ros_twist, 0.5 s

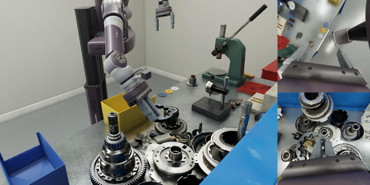R 254 -751 213, 58 -29 -77, -45 -89 0, 15. L 343 5 390, 5 -33 -94, -89 41 -19, 94. Camera 238 -1341 597, -5 89 -44, 100 4 -4

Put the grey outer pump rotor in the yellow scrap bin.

right_twist: {linear: {x: -0.075, y: 0.215, z: -0.015}, angular: {x: -0.03, y: -0.06, z: 0.32}}
right_gripper: {position: 0.000}
left_twist: {linear: {x: -0.001, y: 0.000, z: 0.000}, angular: {x: 0.00, y: 0.00, z: 0.00}}
left_gripper: {position: 0.094}
